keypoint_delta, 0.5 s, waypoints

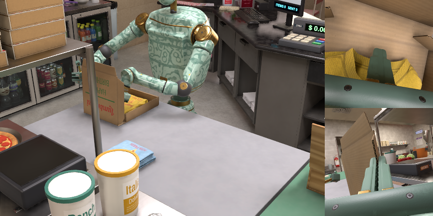R -435 751 1987, 20 -43 -88, -98 -5 -20, 2. L -282 928 1933, -48 86 -18, -73 -28 62, 0. Base. Camera 1810, -1 43 90, 100 1 0

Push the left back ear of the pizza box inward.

R500500500496499499505500501 L492503501499499501499499501
